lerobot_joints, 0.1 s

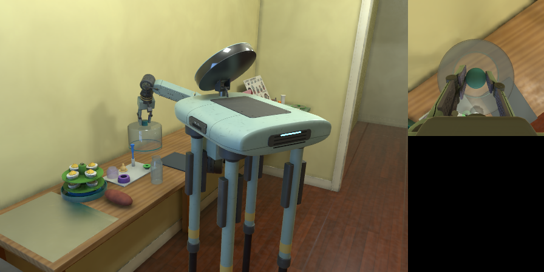R joints 37 110 -69 92 -90 99 -118, 795 99 215, 40 -4 -92, -9 -100 0, 40. Torso joints 617. Base. Camera -940 686 755, 83 -46 -33, -48 -88 3
{"j1.pos": 36.6, "j2.pos": 109.7, "j3.pos": -68.7, "j4.pos": 91.7, "j5.pos": -90.4, "j6.pos": 99.5, "j7.pos": -117.8, "grip.pos": 33, "t1.pos": 616.5, "forward.pos": 0.0, "left.pos": 0.0, "turn_left.pos": 0.0}

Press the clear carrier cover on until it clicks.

{"j1.pos": 34.1, "j2.pos": 114.8, "j3.pos": -66.1, "j4.pos": 85.2, "j5.pos": -87.6, "j6.pos": 102.9, "j7.pos": -119.9, "grip.pos": 25, "t1.pos": 616.7, "forward.pos": 0.0, "left.pos": 0.0, "turn_left.pos": 0.0}
